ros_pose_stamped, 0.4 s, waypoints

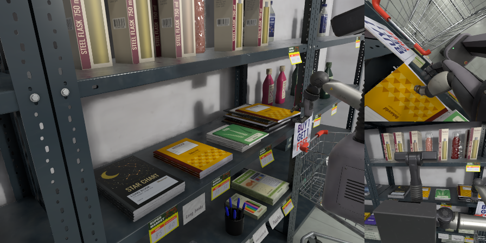R 401 -422 81, 84 -10 -53, -53 7 -84, 27, tips 13 20 105, 18 59 105, 3 59 105, -11 59 102. Base. Camera -49 730 459, 69 -65 -32, -70 -71 -5
pose: {position: {x: 0.4014, y: -0.4218, z: 0.0809}, orientation: {x: -0.580, y: 0.657, z: -0.361, w: 0.319}}
gripper: {position: 0.0267}
thumb: {thumb_x: 0.0126, thumb_y: 0.0196, thumb_z: 0.1046}
index: {index_x: 0.0177, index_y: 0.0592, index_z: 0.1053}
middle: {middle_x: 0.0033, middle_y: 0.0587, middle_z: 0.1053}
ring: {ring_x: -0.0107, ring_y: 0.0595, ring_z: 0.1021}
base: {forward: 0.0000, left: 0.0000, turn_left: 0.000}

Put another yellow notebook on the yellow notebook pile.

pose: {position: {x: 0.4333, y: -0.4235, z: 0.0804}, orientation: {x: -0.576, y: 0.654, z: -0.366, w: 0.326}}
thumb: {thumb_x: 0.0126, thumb_y: 0.0201, thumb_z: 0.1049}
index: {index_x: 0.0177, index_y: 0.0591, index_z: 0.1052}
middle: {middle_x: 0.0032, middle_y: 0.0592, middle_z: 0.1050}
ring: {ring_x: -0.0107, ring_y: 0.0599, ring_z: 0.1020}
base: {forward: -0.0001, left: 0.0002, turn_left: 0.000}
